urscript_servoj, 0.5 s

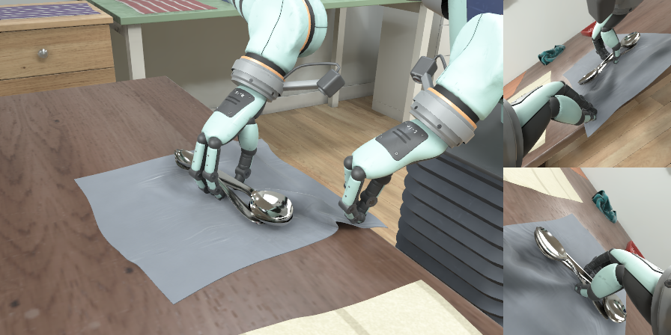R joints 100 42 -80 98 76 -83 99, 602 -15 12, 0 0 -100, 98 19 0, 15, tips 13 27 104, 17 55 104, 3 54 105. L joints 62 55 -43 131 73 -103 114, 500 101 14, 0 -26 -97, -100 0 0, 0, tips 11 -36 105, 18 -41 105, 4 -42 104. Torso joints 120. Base. Camera 820 452 290, -42 -79 -44, -88 47 1
servoj([1.7520, 0.7417, -1.3923, 1.7176, 1.3349, -1.4434, 1.7318]) # right
rq_move(208) # right
set_thumb([0.013, 0.027, 0.104]) # right
set_index([0.017, 0.055, 0.104]) # right
set_middle([0.003, 0.054, 0.105]) # right
servoj([1.0847, 0.9562, -0.7543, 2.2932, 1.2702, -1.8005, 1.9854]) # left
rq_move(255) # left
set_thumb([0.011, -0.036, 0.105]) # left
set_index([0.018, -0.041, 0.105]) # left
set_middle([0.004, -0.042, 0.104]) # left
set_torso([0.120])
set_base([0.000, 0.000, 0.0000])

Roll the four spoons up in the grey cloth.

servoj([1.7514, 0.7408, -1.3928, 1.7160, 1.3351, -1.4426, 1.7300]) # right
rq_move(203) # right
set_thumb([0.013, 0.025, 0.104]) # right
set_index([0.017, 0.055, 0.105]) # right
set_middle([0.003, 0.053, 0.104]) # right
servoj([1.0822, 0.9550, -0.7556, 2.2917, 1.2666, -1.7981, 1.9833]) # left
set_thumb([0.013, -0.041, 0.103]) # left
set_index([0.018, -0.038, 0.105]) # left
set_middle([0.004, -0.042, 0.105]) # left
